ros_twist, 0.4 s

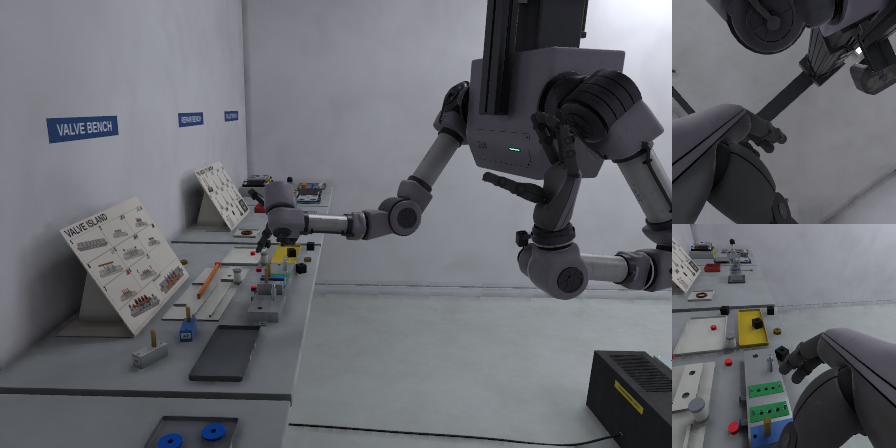R 545 -358 166, 35 -38 -85, -74 -68 0, 83, tips 15 -2 124, 25 95 125, 5 95 126, -11 40 66, -27 37 59. L 243 276 482, 76 -17 62, 61 -13 -78, 96, tips 15 12 123, 26 -105 124, 5 -106 125, -16 -106 122, -40 -102 103. Base. Camera 723 929 545, -27 -93 -24, -96 27 1

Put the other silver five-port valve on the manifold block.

right_twist: {linear: {x: 0.000, y: 0.000, z: 0.000}, angular: {x: 0.00, y: 0.00, z: 0.00}}
right_gripper: {position: 0.083}
right_thumb: {thumb_x: 0.000, thumb_y: 0.000, thumb_z: 0.000}
right_index: {index_x: 0.000, index_y: 0.000, index_z: 0.000}
right_middle: {middle_x: 0.000, middle_y: 0.000, middle_z: 0.000}
right_ring: {ring_x: 0.000, ring_y: 0.000, ring_z: 0.000}
right_little: {little_x: 0.000, little_y: 0.000, little_z: 0.000}
left_twist: {linear: {x: 0.000, y: 0.000, z: 0.000}, angular: {x: 0.00, y: 0.00, z: 0.00}}
left_gripper: {position: 0.096}
left_thumb: {thumb_x: 0.000, thumb_y: 0.000, thumb_z: 0.000}
left_index: {index_x: 0.000, index_y: 0.000, index_z: 0.000}
left_middle: {middle_x: 0.000, middle_y: 0.000, middle_z: 0.000}
left_ring: {ring_x: 0.000, ring_y: 0.000, ring_z: 0.000}
left_little: {little_x: 0.000, little_y: 0.000, little_z: 0.000}
cmd_vel: {linear: {x: 0.125, y: 0.140}, angular: {z: 0.000}}
